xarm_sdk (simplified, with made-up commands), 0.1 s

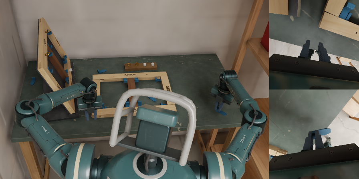R 607 -363 72, 0 0 -100, -58 -81 0, 8. L 499 269 60, 2 -1 -100, 26 -97 1, 26. Base. Camera -478 47 1149, 74 1 -67, 5 -100 4
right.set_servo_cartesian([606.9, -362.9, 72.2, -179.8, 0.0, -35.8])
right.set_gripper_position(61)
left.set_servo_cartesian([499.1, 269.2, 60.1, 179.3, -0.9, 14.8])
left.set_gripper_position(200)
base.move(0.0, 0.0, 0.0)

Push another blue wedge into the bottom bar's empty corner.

right.set_servo_cartesian([606.9, -363.0, 72.4, -179.8, 0.0, -35.7])
right.set_gripper_position(0)
left.set_servo_cartesian([465.8, 304.2, 57.0, 179.7, -0.5, -12.4])
